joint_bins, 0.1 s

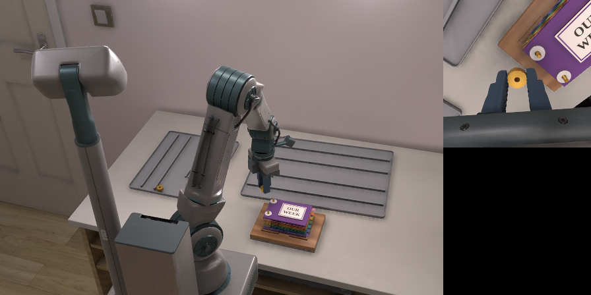R joints 43 17 33 130 -15 37 -133, 416 -84 122, 0 0 -100, -72 -69 0, 22. Torso joints 499. Base. Camera -898 -452 1285, 75 28 -59, 31 -95 -6

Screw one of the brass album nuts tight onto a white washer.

131 128 128 129 128 128 122 42 128 128 128 128
